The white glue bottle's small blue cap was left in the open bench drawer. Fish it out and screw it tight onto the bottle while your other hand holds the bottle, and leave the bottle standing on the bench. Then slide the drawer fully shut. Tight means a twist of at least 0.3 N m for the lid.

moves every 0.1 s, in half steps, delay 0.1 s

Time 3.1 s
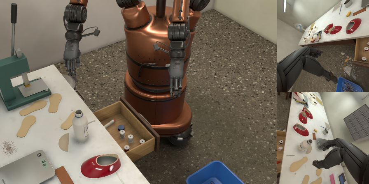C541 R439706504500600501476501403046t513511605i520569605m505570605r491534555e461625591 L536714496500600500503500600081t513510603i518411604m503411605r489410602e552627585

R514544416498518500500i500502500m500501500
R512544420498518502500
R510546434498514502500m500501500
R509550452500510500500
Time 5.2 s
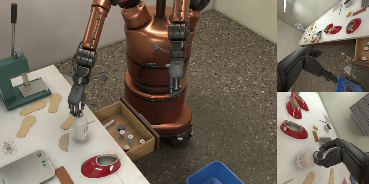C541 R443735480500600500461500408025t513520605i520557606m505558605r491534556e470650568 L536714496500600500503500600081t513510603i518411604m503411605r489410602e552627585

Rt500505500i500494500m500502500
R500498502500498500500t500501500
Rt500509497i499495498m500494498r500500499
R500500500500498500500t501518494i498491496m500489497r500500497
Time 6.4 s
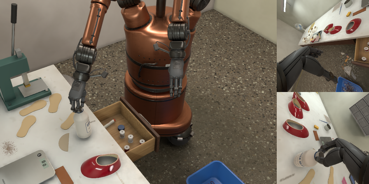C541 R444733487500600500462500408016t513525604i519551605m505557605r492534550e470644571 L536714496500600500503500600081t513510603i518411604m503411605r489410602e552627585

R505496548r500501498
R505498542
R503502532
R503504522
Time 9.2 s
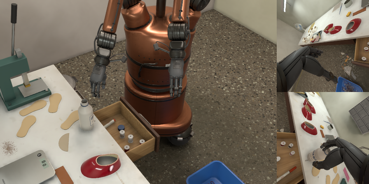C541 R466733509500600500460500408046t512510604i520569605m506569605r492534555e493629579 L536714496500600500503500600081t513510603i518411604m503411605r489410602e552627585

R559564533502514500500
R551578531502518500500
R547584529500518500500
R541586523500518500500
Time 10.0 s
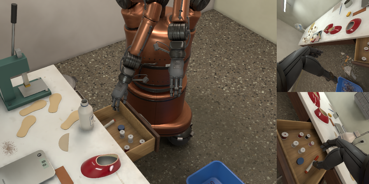C541 R483768519500600500442500419046t512510604i520569605m506569605r492534555e522656569 L536714496500600500503500600081t513510603i518411604m503411605r489410602e552627585

R502564502
R500544502
R500526502
R500512500
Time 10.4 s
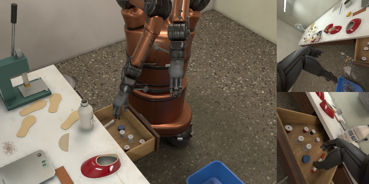C541 R484779519500600500442500419046t512510604i520569605m506569605r492534555e523665566 L536714496500600500503500600081t513510603i518411604m503411605r489410602e552627585

hold
hold
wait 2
R500504500
R500512500
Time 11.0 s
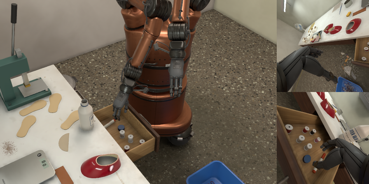C541 R484779519500600500442500419046t512510604i520569605m506569605r492534555e523666566 L536714496500600500503500600081t513510603i518411604m503411605r489410602e552627585

R500526500
R500536500
R500544500
R500550502e508552496
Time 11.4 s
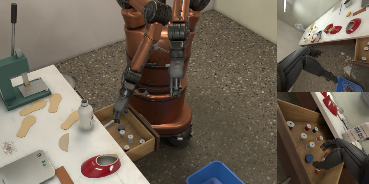C541 R484786519500600500442500419046t512510604i520569605m506569605r492534555e523671565 L536714496500600500503500600081t513510603i518411604m503411605r489410602e552627585

R500550502
R500544500
R500536500
R500530500
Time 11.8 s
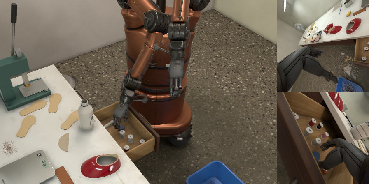C541 R484796519500600500442500419046t512510604i520569605m506569605r492534555e524681564 L536714496500600500503500600081t513510603i518411604m503411605r489410602e552627585

R500522500
R500516500
R500512500
R500506500
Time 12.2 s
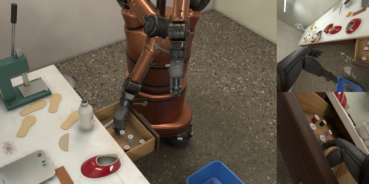C541 R484801519500600500442500419046t512510604i520569605m506569605r492534555e523687564 L536714496500600500503500600081t513510603i518411604m503411605r489410602e552627585

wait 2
R500500500
hold
Rt500506501i500495501m500495500
R498500500
Rt500505500i500495500m500495500
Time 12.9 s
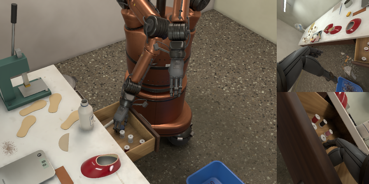C541 R483801519500600500442500419041t512513604i520567606m506566605r492534555e523688564 L536714496500600500503500600081t513510603i518411604m503411605r489410602e552627585

R498500500500498500500t500504500i500494500m500495500
Rt500504500i500493500m500495500
R498498500500498500500t500504500i500494500m500495500
R500498500t500504500i500493500m500494500
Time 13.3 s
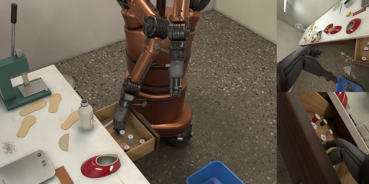C541 R483802519500600500443500418029t513518605i520559606m506560606r492534555e523688564 L536714496500600500503500600081t513510603i518411604m503411605r489410602e552627585

R500500500500498500500t500500499m500500499
R500498500t501510498i499495498m499496498
R500494502t502521495i499492497m499492497r500500498
R500488502t503528491i498489496m499488496
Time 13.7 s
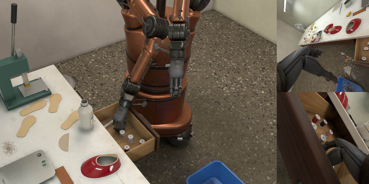C541 R483801519500600500444500417026t513518604i520556606m505558605r492534555e522687564 L536714496500600500503500600081t513510603i518411604m503411605r489410602e552627585

R500472500i498488496r500500497
R500454500i498486496m500487496
R500432500t502525492r500500498
R500414500500498500500m500487495r500500498
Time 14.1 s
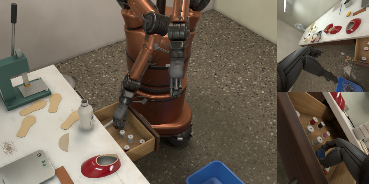C541 R483794519500600500444500417024t513520604i520556606m505558605r492534552e522678564 L536714496500600500503500600081t513510603i518411604m503411605r489410602e552627585

R496402498500494500500
R494394496500492500500r500500498
R490390494500488500500
R486390492500482500500r500501498
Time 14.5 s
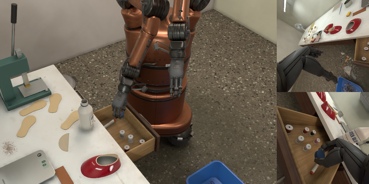C541 R482772518500600500448500415024t513520604i520556606m505558605r492534550e517656568 L536714496500600500503500600081t513510603i518411604m503411605r489410602e552627585

R482390488500478500500
R480392486502478500500 L498500500
R472402483502476500500 L490504502498498506500
R463412477500474500500t501525491r500501499 L478512507498496516500
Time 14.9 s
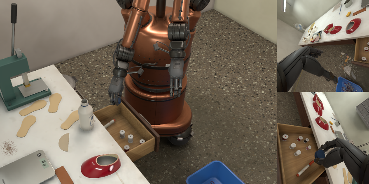C541 R478748516500600500462500407024t513520604i520556606m505558605r492535548e502635575 L535714496499600499503501600081t513510603i518411604m503411605r489410602e552627585

R449426469500472500500 L458524511497494528500
R441438463500470500500 L440534513495490540500
R439448463500470500500 L430540516493488548500
R443456465500470500500 L428542518493488550500
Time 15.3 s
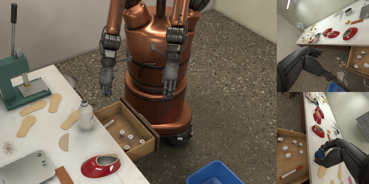C541 R467734509500600500483500401024t512520604i520556606m505558605r492536547e476628582 L524720498475597496496504600081t513510603i518411604m503411605r489410602e555629581

R451464469500468500500 L430540518493490548500
R459474477500466498500 L432538516493490544500
R466482481498462498500e393546527 L434538516493490544500
R472492481498452498500e406562518 L430542516493490548500
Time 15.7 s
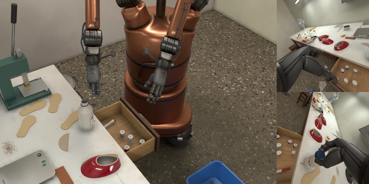C541 R457727503499600501508501400024t512520604i520556606m505558605r492536547e449635588 L508728501444582487486506599081t513510603i518411604m503411605r489410602e560637573

R478500483500440500500e408584512 L420548518493488554500
R474504485500430500500e418602504 L412552518493486556500e481598452
R472506485498424498500 L408550516491486556500e467608461
R478508489498426498500 L412550512493490546500
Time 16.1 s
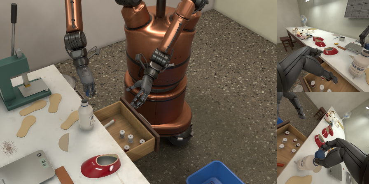C541 R451727499499600501552501415024t512520604i520556606m505558605r492536547e433656589 L489738504419553477475503597081t513510603i518411604m503411605r489410602e556657563

R484508490498434500500 L418546502495492534500
R488504492500448500500 L424536494497496522500
R492504494500466500500 L436530487498498510500
R496502498500480500500 L454520487
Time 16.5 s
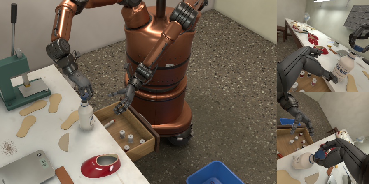C541 R447729497500600500584500445024t512520604i520556606m505558605r492536547e435670581 L471747504410533471470500595081t513510603i518411604m503411605r489410602e547676561

L470512493
R500498500 L482506496
hold
hold
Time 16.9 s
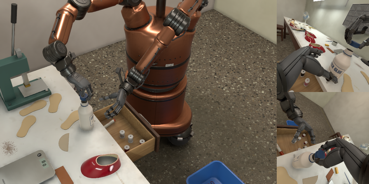C541 R447729496500600500587500450024t512520604i520556606m505558605r492536547e436671580 L465749502410532471469500595081t513510603i518411604m503411605r489410602e543680562

hold
hold
L494500498t500499500r500502500
L486504494t500494502i500503501m500502500
R500500500 L474506491t500499501i500502501r500501500
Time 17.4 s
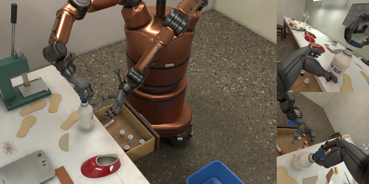C541 R447729496500600500587500450024t512520604i520556606m505558605r492536547e436671580 L464750501410532471469500595081t513508604i518412604m503411605r490412602e542681563

R500502500 L464508487i500501500m500501500
R500504502 L454510485
L452512483
R500502502t503526491 L454510485t500501500i500497499
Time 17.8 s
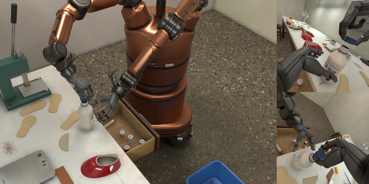C541 R447730496500600500587500450024t512520604i520556606m505558605r492536547e436671580 L455752498410532471469500595081t513509604i518416606m503412605r490412602e536689566

L460506487
L468502491
R500500500 L476500493
L484498494
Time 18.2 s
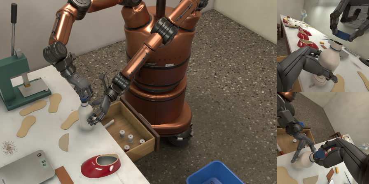C541 R447730497500600500587500450024t512520604i520556606m505558605r492536547e436671580 L447753495410532471469500595081t513509604i518414605m503412605r490412602e531696570

L490498498
hold
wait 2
Lt500495501i500503500m500505500r500505500
L500500500500498500500i500503500
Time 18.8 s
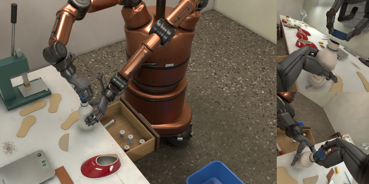C541 R447730496500600500587500450024t512520604i520556606m505558605r492536547e436671580 L446753495410532471469500595081t513509604i518414605m503412605r490412602e530697571

Li500502500m500505500r500505500
L500500500500498500500i500499499m500505500r500505500
L500498498t500503500i500493498m500505500r500505500
L500498498500498500500m500505500r500505500
